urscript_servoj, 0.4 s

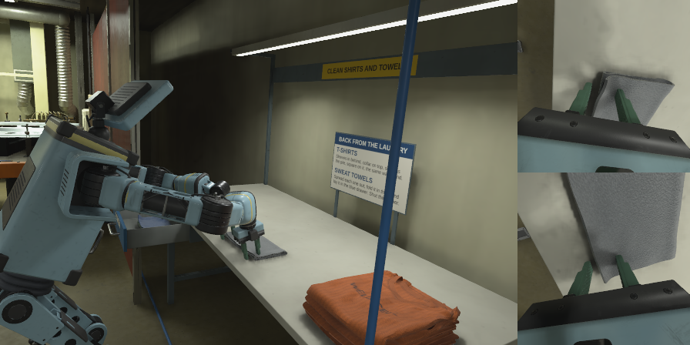R joints 104 43 -90 88 -109 73 -38, 599 -269 820, 21 -1 -98, 97 -9 21, 43. L joints 99 -6 -78 52 -123 81 -39, 619 -54 820, 22 -2 -98, 97 -9 22, 43. Torso joints 403. Base. Camera -158 -1315 1404, 58 79 -20, 81 -58 6
servoj([1.8113, 0.7575, -1.5624, 1.5279, -1.9004, 1.2751, -0.6555]) # right
rq_move(155) # right
servoj([1.7241, -0.1011, -1.3629, 0.9043, -2.1382, 1.4152, -0.6742]) # left
rq_move(155) # left
set_torso([0.403])
set_base([0.000, 0.000, 0.0000])

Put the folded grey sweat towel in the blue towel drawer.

servoj([1.8080, 0.7553, -1.5627, 1.5192, -1.9010, 1.2705, -0.6610]) # right
rq_move(167) # right
servoj([1.7228, -0.1055, -1.3640, 0.8917, -2.1383, 1.4089, -0.6805]) # left
rq_move(166) # left
